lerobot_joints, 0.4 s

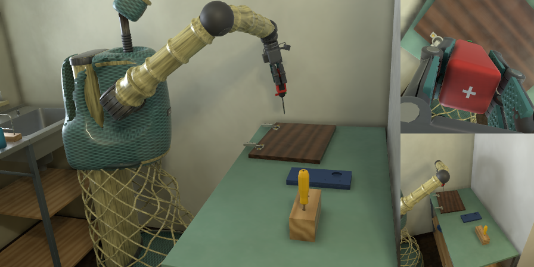R joints 126 13 70 99 113 68 -112, 688 168 285, 20 10 -97, 20 -98 -6, 42. Torso joints 567. Base. Camera 718 -1739 702, -21 92 -32, 98 18 -9
{"j1.pos": 125.6, "j2.pos": 12.9, "j3.pos": 70.4, "j4.pos": 98.9, "j5.pos": 113.1, "j6.pos": 68.0, "j7.pos": -112.4, "grip.pos": 37, "t1.pos": 567.0, "forward.pos": 0.0, "left.pos": 0.0, "turn_left.pos": 0.0}

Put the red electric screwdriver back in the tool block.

{"j1.pos": 129.6, "j2.pos": 25.1, "j3.pos": 67.5, "j4.pos": 107.7, "j5.pos": 107.4, "j6.pos": 65.3, "j7.pos": -111.0, "grip.pos": 28, "t1.pos": 566.4, "forward.pos": 0.1, "left.pos": 0.0, "turn_left.pos": 0.0}
